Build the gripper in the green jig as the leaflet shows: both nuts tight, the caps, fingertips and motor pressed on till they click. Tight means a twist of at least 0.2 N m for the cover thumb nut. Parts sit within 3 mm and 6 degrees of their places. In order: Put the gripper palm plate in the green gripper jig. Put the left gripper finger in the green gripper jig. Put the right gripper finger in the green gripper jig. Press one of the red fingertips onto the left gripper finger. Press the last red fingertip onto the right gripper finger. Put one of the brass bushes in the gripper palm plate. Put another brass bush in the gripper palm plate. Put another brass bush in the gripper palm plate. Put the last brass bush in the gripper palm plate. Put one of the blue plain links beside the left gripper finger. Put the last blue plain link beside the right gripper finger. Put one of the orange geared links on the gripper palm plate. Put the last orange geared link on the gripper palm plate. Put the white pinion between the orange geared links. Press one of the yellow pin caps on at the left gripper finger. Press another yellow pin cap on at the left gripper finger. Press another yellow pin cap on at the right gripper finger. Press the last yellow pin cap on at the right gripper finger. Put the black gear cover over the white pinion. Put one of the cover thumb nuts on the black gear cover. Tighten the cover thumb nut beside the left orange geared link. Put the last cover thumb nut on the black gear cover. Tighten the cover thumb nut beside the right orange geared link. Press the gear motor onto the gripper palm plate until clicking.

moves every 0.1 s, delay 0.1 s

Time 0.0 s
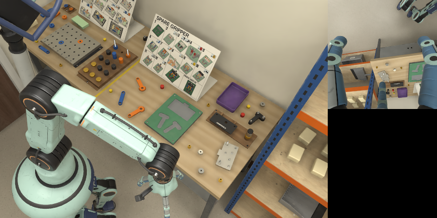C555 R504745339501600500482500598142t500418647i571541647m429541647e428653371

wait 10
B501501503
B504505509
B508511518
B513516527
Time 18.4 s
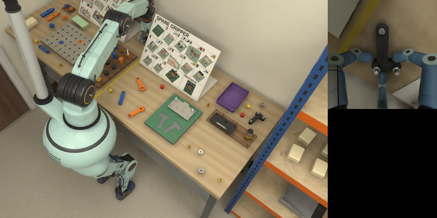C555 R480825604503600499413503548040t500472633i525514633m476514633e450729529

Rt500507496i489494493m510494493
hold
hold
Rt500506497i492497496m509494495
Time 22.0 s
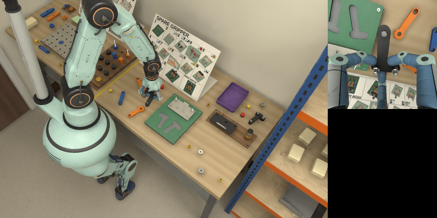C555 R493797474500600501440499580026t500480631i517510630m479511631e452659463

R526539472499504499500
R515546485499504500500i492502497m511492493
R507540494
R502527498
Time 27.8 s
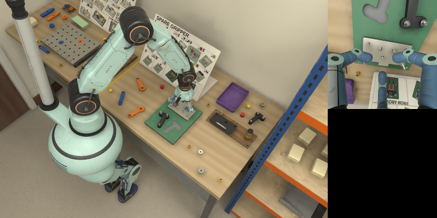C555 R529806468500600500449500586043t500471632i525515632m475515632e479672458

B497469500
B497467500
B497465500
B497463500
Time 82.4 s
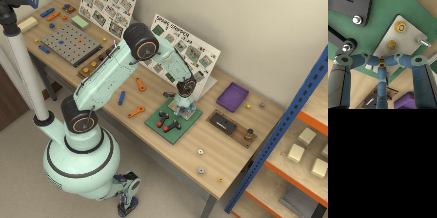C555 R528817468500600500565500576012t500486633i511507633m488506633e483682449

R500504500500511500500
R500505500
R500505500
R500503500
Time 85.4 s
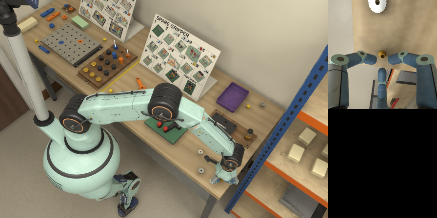C555 R570820379500600500586500550025t500479633i518510633m482510633e505702399

hold
hold
R499511501
R498521501
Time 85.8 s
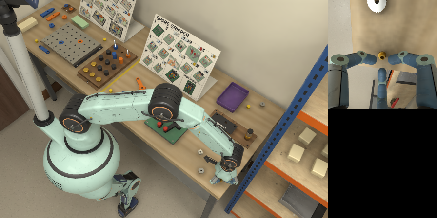C555 R570820379501600500586500550025t500479633i518510633m482510633e505702400

R499515501
R500505500
R500500500
hold
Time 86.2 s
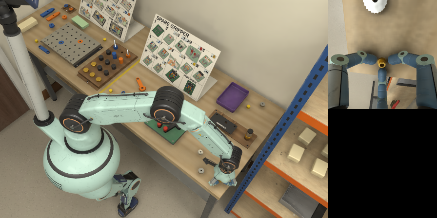C555 R569826379500600500586500550025t500479633i518510633m482510633e506706399

Rt500506500i495497500m505497500
hold
Rm505497500
Rt500504500i495497499m505497499
Rt500504500i495497499m505498499
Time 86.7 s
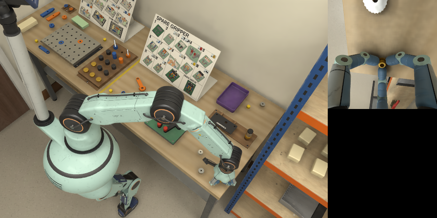C555 R569826379500600500586500550015t500485633i514508633m487507633e506706399

Rt500504500
R500500500t500501498i497498497m503499497
Rt500503496i494497495m506497495
R500499500t500505495i492495493m508495493
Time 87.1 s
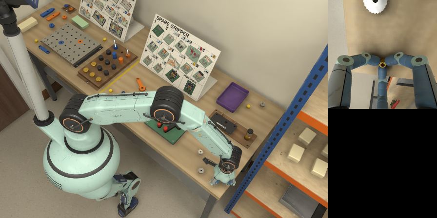C555 R569825379500600500586500550011t500487634i512507634m488507634e506706399

R500488500t500505496i492496494m507495495
R499476502
R495466511
R490461524500499501500
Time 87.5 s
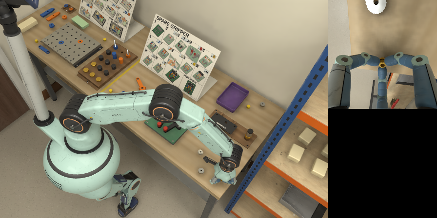C555 R569820379501600500586500550012t500486633i512507633m488506633e505702400

R483471540500498501500
R478484552
R475495556500498501500
R475499557
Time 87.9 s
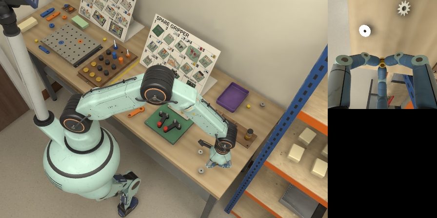C555 R562808395501600500585500552012t500486633i512507633m488506633e498688410

R475500556501498500500
R475500558501498500500
R475500558500498501500
R475500557500498501500
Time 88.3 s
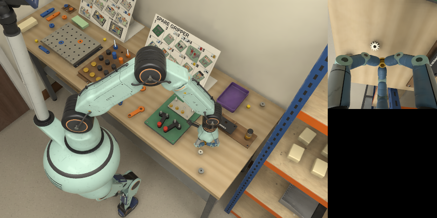C555 R551808420501600500584500555012t500486633i512506633m488506633e492681423

R475500556501498500500
R476500556501498500500
R477502553501498501500
R480505547
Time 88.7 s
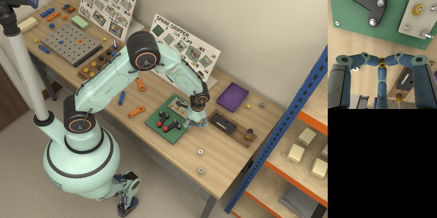C555 R540808446501600500582500557012t500486633i512506633m488506633e485678436

R485512533500499500500
R492518516500499500500
R498514506
R500507501
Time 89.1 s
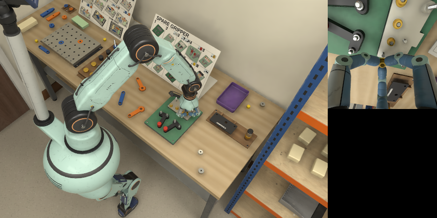C555 R533813460500600499581500559012t500486633i512506633m488506633e484680445

R501502500501500500500
hold
hold
hold
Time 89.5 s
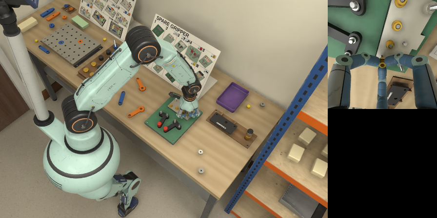C555 R534815461500600500581500559012t500486633i512506633m488506633e485681445

R500501499500500499500
R500503499500500497500
R500504499500504497500
R500504499500511498500
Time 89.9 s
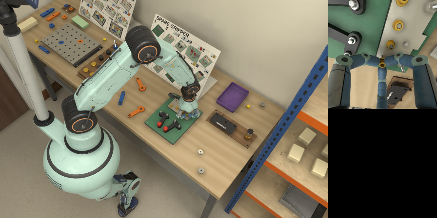C555 R534816461503600500582498558012t500486633i512506633m488506633e485681445

R499505499500516500500
R500505500500519500500
R500504500500514500500
R500505500500506500500
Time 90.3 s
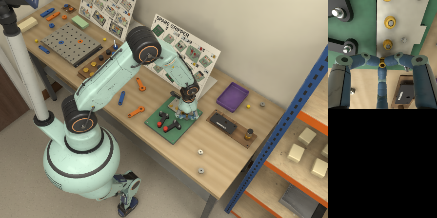C555 R534818460503600500593497537012t500486633i512506633m488506633e486682445

R500505500
R500504500
hold
hold
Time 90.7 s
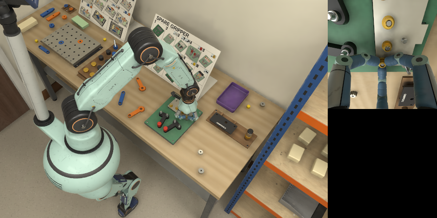C555 R534819460503600500594497534012t500486633i512507633m488506633e487683446

Rt500505497i492497495
R500501500t500502499i496499498m503498498
Rt500499500i501500500m499500500
R500500500t500497500i502501500m498501500
R500497500t500495500i504502500m496503500
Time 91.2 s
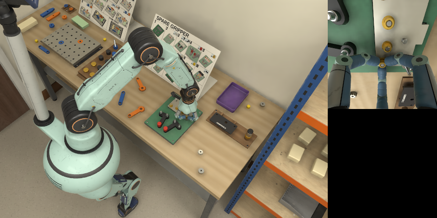C555 R534820460503600500594497534012t500486633i512507633m488506633e487684446

R499487501t500489500i510506500m490506500
R496478502500499500500t500488500i511507500m489507500
R487475504500490500500
R476479508499479501500
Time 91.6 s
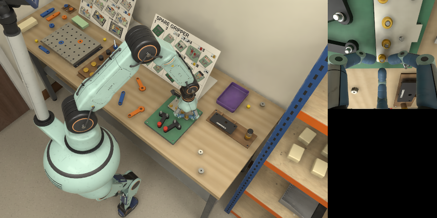C555 R533814461503600500594497535031t500475633i520511633m480511633e484680445

R462487514499468501500t500499500
R450495519499458501500
R444499520499454501500
R444500520499455501500
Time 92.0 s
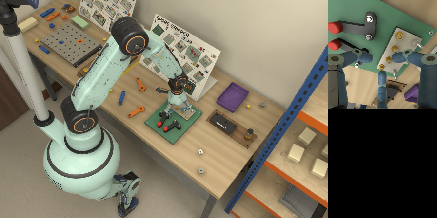C555 R517808466503600500568498573041t500471633i524514633m476514633e473672447

R445500520499455502500
R444500521499453502500
R445500520499454502500
R444499520500454502500
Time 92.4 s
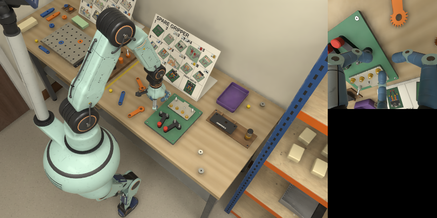C555 R493808475502600499505501600041t500471633i525514633m476514633e462667452

R444500520500454502500
R445500520500454501500
R445501521500455502500
R447505520500456502500
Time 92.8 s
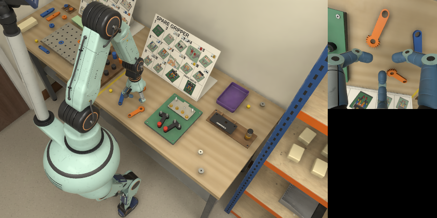C555 R468808484502600500438502578041t500471633i525514633m476514633e450664457

R455516517500457502500
R467526512500463502500
R482529507501475501500
R494524503501488501500
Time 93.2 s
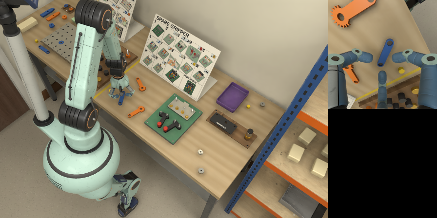C555 R448814491501600499404501526041t500471633i525514633m476514633e443668467

R499514500500495501500
hold
R500501500
hold
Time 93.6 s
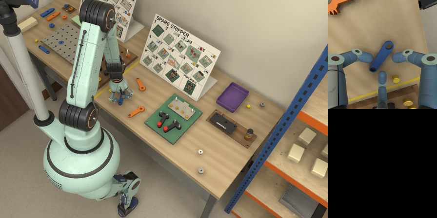C555 R446821492500600500401500515041t500471633i525514633m476514633e444673473

R500500500
R500501500
R499510503
R498518505
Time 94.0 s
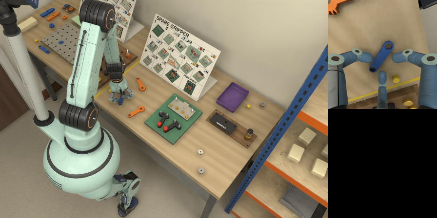C555 R446821492500600500401500515041t500471633i525514633m476514633e444674473

R498514504
hold
R500500500
hold
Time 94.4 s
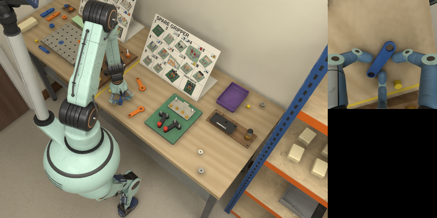C555 R446827494500600500401500515041t500471633i524514633m476514632e445678478

hold
Rt500507500i495497500m505497500
Rt500502500i498499500m502499500
Rt500504499i496498498m504498498
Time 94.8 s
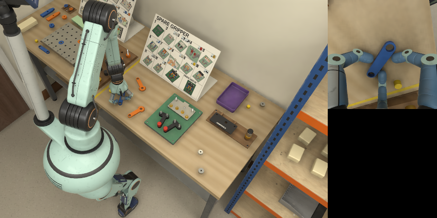C555 R446827494500600500401500515036t500475633i523513633m478513633e445678478

Rt500504498i495497497m505497497
Rt500503500i496498500m504498500
Ri497498501
Rt500497501i498498502m502498502
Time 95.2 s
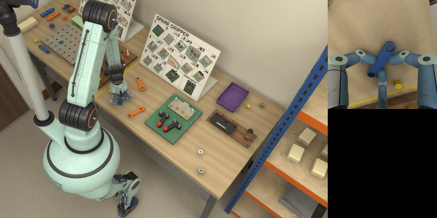C555 R446826494500600500401500515028t500477632i518511632m482511632e445678478

Ri497497501m503498501
Ri496497500m504497500
Rt500503499i498499498m501499498
Rt500506498i497498497m503498497
Rt500507498i497498497
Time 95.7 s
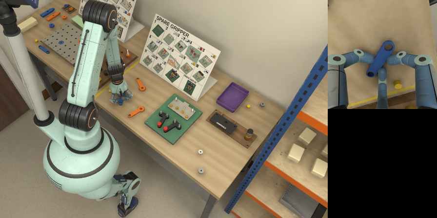C555 R446826494500600500401500515025t500475633i515509633m485509632e445678478

Rt500506498i497497498m504497498
hold
R500498500
R501489500
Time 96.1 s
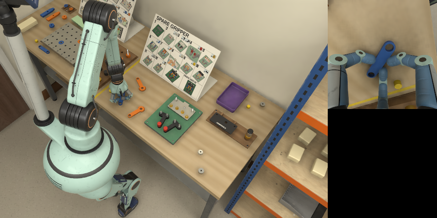C555 R446827494500600500401500515022t500477633i514510631m486510631e445678478

R503477499500501500500
R513467495500506500500
R526465490500512500500t500505497m500496499
R541475485500516500500
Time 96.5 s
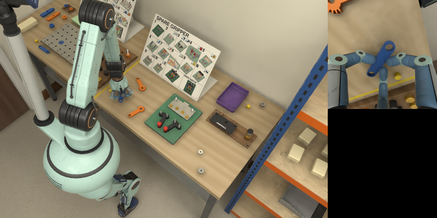C555 R448817493500600500402500519021t500477633i513509631m487510631e444671470

R551489482500517500500t500505498i498497498m501497498
R557496481500517500500
R560498480499518500500
R559500479499518499500
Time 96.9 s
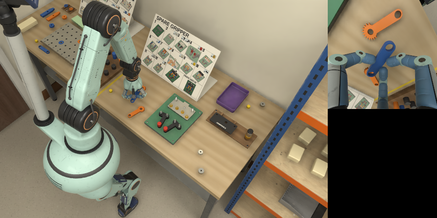C555 R469810486499600501410499543021t500477633i513510631m487510631e453666458

R557500480499517499500
R554501481499516499500
R550502482499515499500
R537506487500511499500
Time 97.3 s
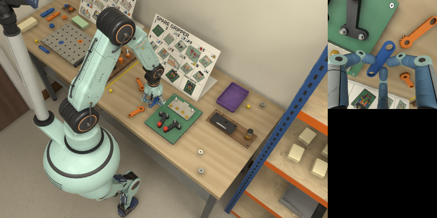C555 R494810477499600501424499565021t500478633i513510631m487510631e465669453

R524510492500506499500
R511509497
R503506499
hold
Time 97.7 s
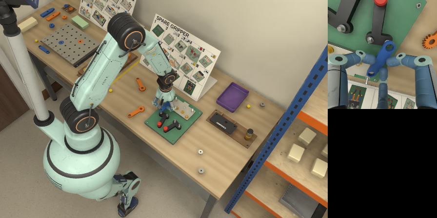C555 R506813473499600501431499572021t500478633i513510631m487510631e472673452

hold
hold
R500501500
R500503501501500501500
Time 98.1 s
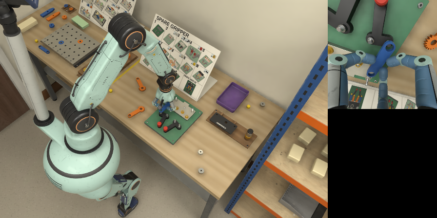C555 R506814473500600500431500572021t500478633i513510631m487510631e472673452

R500505501502501502500
R501506500502501502500
R501506500
R501505501
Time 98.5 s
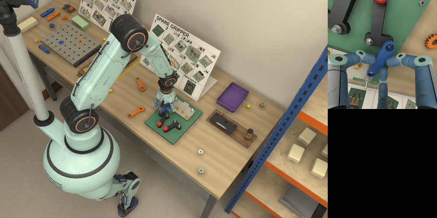C555 R506816473498600503432496573021t500478633i513510631m487510631e474675452

R500504501
R498503500
R498502499
R500503498
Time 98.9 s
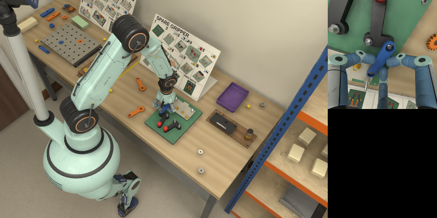C555 R506817473498600503432497573020t500478633i512510631m487510631e475676453

R501503499
R500504500
R500503501
hold
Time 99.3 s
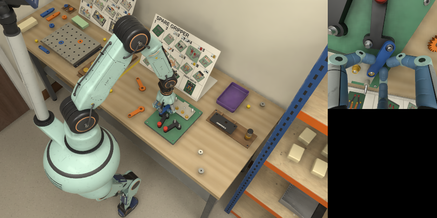C555 R506819473498600503432496573020t500478633i512510631m488510630e476677453

R500500500
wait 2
Rt500503498i500497499m499498499
Rt500500499i505500501m495500501
Rt500497501i509503502m491503502
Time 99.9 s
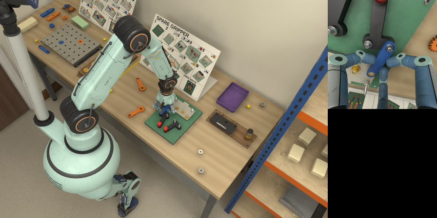C555 R506819473498600503432496573021t500477632i513510631m487510630e476677453

Rt500496501i510503502m490503502
Rt500496501i509503501m492503501
Rt500498500i504502501m496502501
Ri501501500
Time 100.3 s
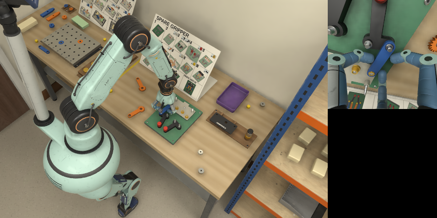C555 R506819473498600503432496573037t500473633i523513633m477513632e476677453

hold
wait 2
R500486500499500499500
R500474500497500498500
R499480500498500498500
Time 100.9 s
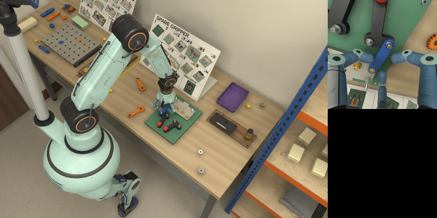C555 R506815473499600502432498573038t500473633i523514633m477514633e474675453

hold
hold
hold
R491500503499502500500t500495500i505503500m495502500
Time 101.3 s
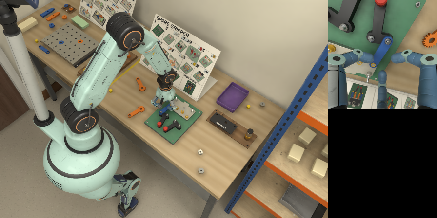C555 R506811473500600501432500573038t500473633i523514633m477514633e471672451

R481499507499506500500t500492505i511506509m489506509
R473499511500509500500t500488510
R469499512500510500500i508505508m492505508
R472499510500507500500t500493505
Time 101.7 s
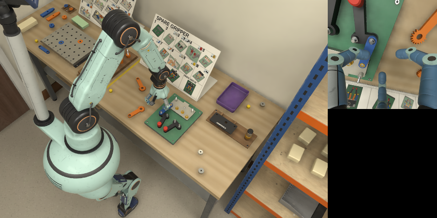C555 R497811476500600500439500579060t500463640i533519641m466519641e467671453

R479500507500503500500t500497502
R489500505t500497502
R496500502501501501500t500500499
R500500500
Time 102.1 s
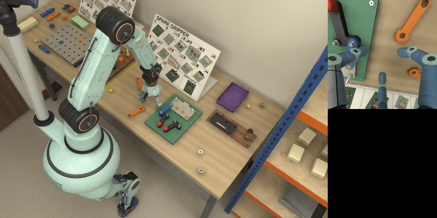C555 R489811479501600500443501582067t500458644i535521643m464521643e462669455

R501500499500500500500t500501499
R500500500
hold
hold
